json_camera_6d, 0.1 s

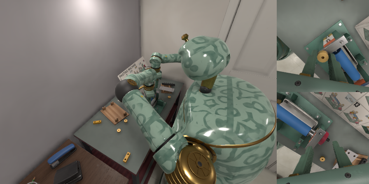R 126 -56 994, 3 80 60, -35 -56 75, 44. L 69 71 873, 3 80 60, -17 -59 79, 26. Base. Camera 1514, -3 -79 -61
{"right": {"position": [0.126, -0.056, 0.994], "rotation": [-0.936, 0.234, -0.261, -0.349, -0.556, 0.754], "gripper": 0.044}, "left": {"position": [0.069, 0.071, 0.873], "rotation": [-0.986, 0.127, -0.112, -0.166, -0.592, 0.789], "gripper": 0.026}, "base": [0.000, 0.000, 0.000]}

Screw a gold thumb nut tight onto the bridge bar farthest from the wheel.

{"right": {"position": [0.126, -0.056, 0.993], "rotation": [-0.936, 0.235, -0.261, -0.349, -0.556, 0.754], "gripper": 0.044}, "left": {"position": [0.069, 0.071, 0.873], "rotation": [-0.988, -0.061, 0.144, 0.152, -0.606, 0.781], "gripper": 0.014}, "base": [0.000, 0.000, 0.000]}
